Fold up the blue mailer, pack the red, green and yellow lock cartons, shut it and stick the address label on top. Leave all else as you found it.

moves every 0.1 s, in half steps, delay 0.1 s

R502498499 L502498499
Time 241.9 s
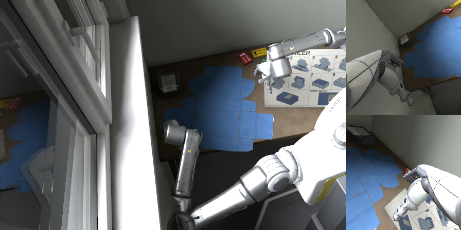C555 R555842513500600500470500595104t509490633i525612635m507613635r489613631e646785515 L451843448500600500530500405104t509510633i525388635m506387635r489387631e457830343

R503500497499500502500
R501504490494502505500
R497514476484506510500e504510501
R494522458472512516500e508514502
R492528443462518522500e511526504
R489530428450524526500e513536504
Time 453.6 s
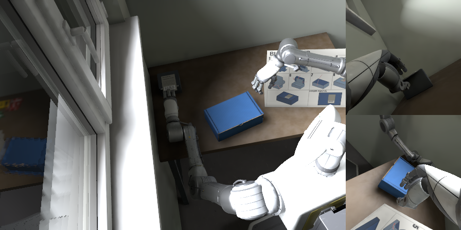C555 R558851509500600500407500463035t514525634i525576636m506576635r489577631e657808480 L442872527489547587506588453031t515473635i525425635m506425636r488425631e476858391

L502496501
hold
hold
hold
L499498525
L495498551
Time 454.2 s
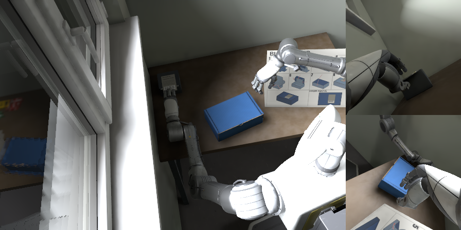C555 R558851509500600500407500463035t514525634i525576636m506576635r489577631e657808480 L442872528489547587506588453031t515473635i525425635m506425636r488425631e476858391

R500498500 L496496555
L496498541
L498496520
hold
hold
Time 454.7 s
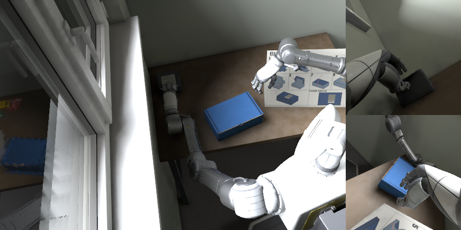C555 R558851510500600500407500463035t514525634i525576636m506576635r489577631e657808480 L440872539489547587506588453031t515473635i525425635m506425636r488425631e477848405

hold
L501496496
hold
Lt501495500i500503500m500504500r500503500
Lt501494500i500505500m500506500r500504500
Lt501494500m500506500r500504500
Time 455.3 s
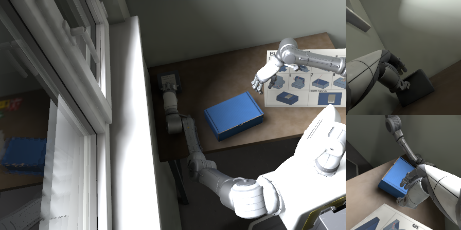C555 R558851509500600500407500463035t514525634i525576636m506576635r489577631e657808480 L440872539489547587506588453025t515469635i525428635m506429636r488427631e477848405

Lt501495500i500505500m500506500r500504500
Lt501495500i500505500m500506500r500504500
Lt501495500i500505500m500506500r500504500
Lt501495500i500505500m500506500r500504500
Lt501495500i500505500m500506500r500504500
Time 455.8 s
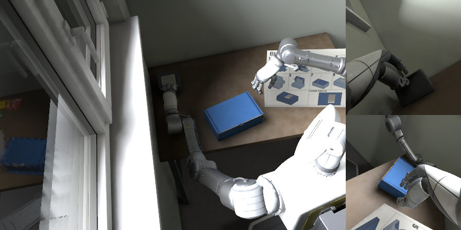C555 R558851509500600500407500463035t514525634i525576636m506576635r489577631e657808480 L440872539489547587506588453010t516462635i525435635m506437636r488433631e477848405

Lt501495500i500505500m500506500r500504500
Lt501495500i500505500m500506499r500504500
Lt500500499i500506500m500501499r500504500
Lt500498499i500503500m500503499r500505500
Lt501493498i499502499m500504498r500507500
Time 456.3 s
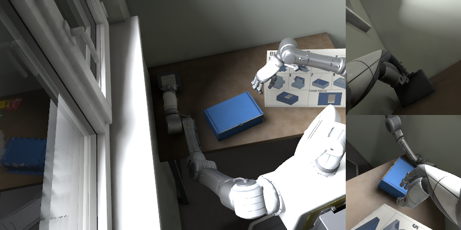C555 R558851509500600500407500463035t514525634i525576636m506576635r489577631e657808480 L440872539489547587506588453001t517459635i526442636m506441636r488439631e477848405

Lt501487496i499503498m500505498r500508500
Lt502486495i498505497
R507494512 L503492497t501488496m499506497r500503499
R518484537502500499500 L502482492t501489496r501504498
R523482547 L503472490t501489496
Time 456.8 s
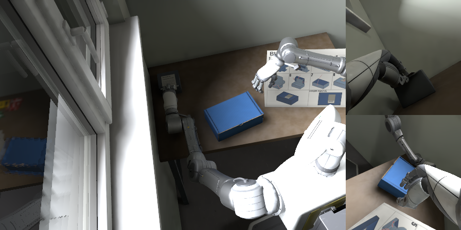C555 R559850512500600500407500463035t514525634i525576636m506576635r489577631e656808480 L440871539489547587505588453000t517457634i524443635m506442636r488444632e477848405

R520488537500500500500 L502466486t501489497m500505498
R510494522 L503458482t500491497r500501500
R503496509 L503450476t499495499i500504499m500502500
R500498500500500500500 L505444470t499495498m500502499
L506440468t499495498
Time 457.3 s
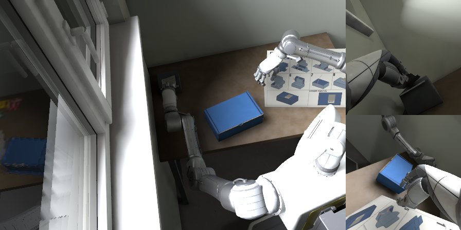C555 R562848519500600500407500463035t514525634i525576636m506576635r489577631e655806481 L441859534489548587506588453000t518455634i525442635m506444636r489447631e475854396

L505436464t499494498i499503499
L506432460t499494498
R501498498 L510418461495498496500t499494498
L514400469483494493500t499494498
L519390472474490490500t499494498
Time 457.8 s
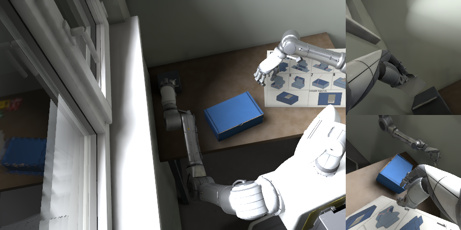C555 R562848519500600500407500463035t514525634i525576636m506576635r489577631e655806481 L443842526489551585508586450000t518455634i524442635m506444635r489447631e474858389

L521386473469488486500t499494498i500504498
L521390471467488486500t499494498
L521392473466488487500t499493497e469442553
L523398474466488487500t499491497i499504499r500501500
L527402475464488487500t499491497m500503499
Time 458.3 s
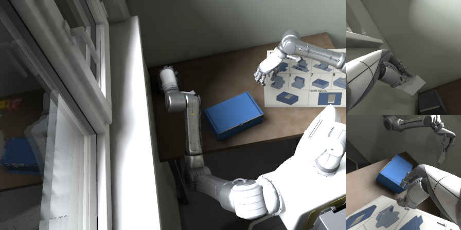C555 R562848519500600500407500463035t514525634i525576636m506576635r489577631e655806481 L448814518488574566523567430000t518455634i525442635m506444635r489447631e471851398

L530412478464488489500t498492497i499505498
L533420481464488489500t498492497
L543436482464486489500t498492497i499506498r500501500
L555454484463486491500t498491497
L568486483470486495500t498491497
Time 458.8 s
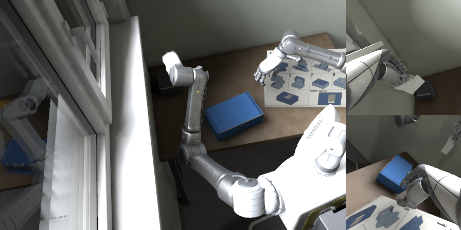C555 R562848519500600500407500463035t514525634i525576636m506576635r489577631e655806481 L459795512492593536540536416000t518455634i525443635m506444636r489449631e470826419

L580526485481490500500t498491497
L584560484494494505500t498491497
L581576483506496508500t498491497
L577582480515500511500t498491497
L575584479521502513500t498491497
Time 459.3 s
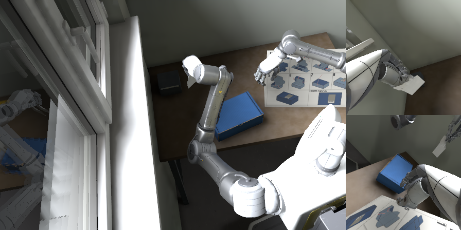C555 R562848519500600500407500463035t514525634i525576636m506576635r489577631e655806481 L478807508486594531544534417000t518455634i525443635m506444636r489449631e478833420

L575584475525502514500t497492497i498505498e526590429
L576582471529504515500t498491497
L576578469533506516500t497491497
L575574467533506516500t497491497i499506498
L574568464533506514500t497491497e523564411
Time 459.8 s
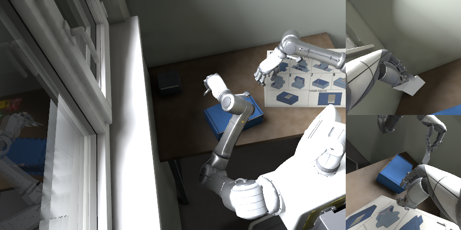C555 R562848519500600500407500463035t514525634i525576636m506576635r489577631e655806481 L498827503475580555535560428000t518455634i524442635m506444636r489449631e486857400

L570562463535506515500t497491497e518554414
L566556464535506515500t497491497e517544417
L566552462535506515500t497491497e515534425
L557544465529506513500t497491497
L541532475522506511500t497492497
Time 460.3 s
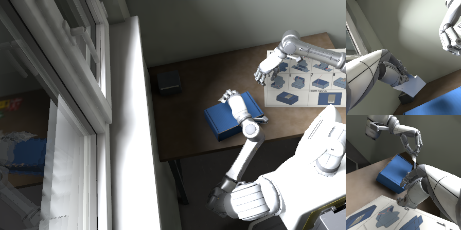C555 R562848519500600500407500463035t514525634i525576636m506576635r489577631e655806481 L518842493468553579521585451000t518455634i525442635m506444636r489449631e493872375

L521518488513504506500t497492497
L506508495t497492497
Lt496493497i499505498m500502499
Lt497495498i499504498m500501499
Lt497495498
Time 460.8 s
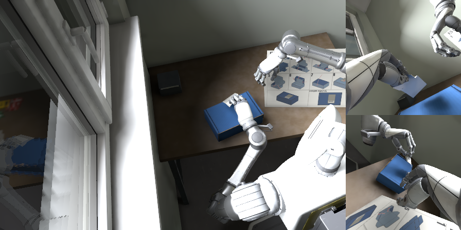C555 R562848519500600500407500463035t514525634i525576636m506576635r489577631e655806481 L521844492468547582518588456000t518455634i525443635m507444636r489449631e493873373

Lt497494498
Lt497494498
L495498496t497494498
R497498497 L493498496t497494498
Lt497494498
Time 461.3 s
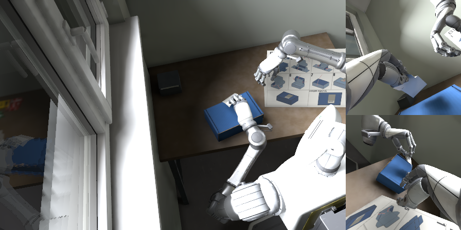C555 R562848519500600500407500463035t514525634i525576636m506576635r489577631e655806481 L521844492468548582518588456000t518455634i525442635m507444635r489449631e493873372

Lt497494498
Lt497494498
Lt497494498
R478502489 L501508498t497494498
R446506479 L501524498t497494498
R422510474 L502536494t497494498
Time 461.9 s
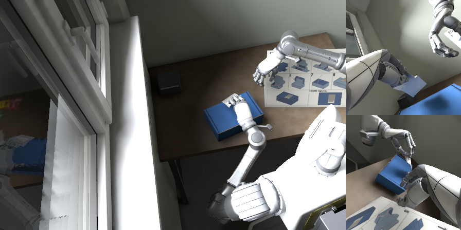C555 R559849518500600500407500463035t514525634i525576636m506576635r489577631e654806481 L521845492468547582518588456000t518455634i525442635m507444635r489449631e493873372

R415512472 L500536492t497494498
R416512472 L504532487498500499500t497494498
R418512473 L505528483496500499500t497494498
R421514471 L508526481494500498500t497494498
R421516471e434508503 L505524483492500498500t497494498
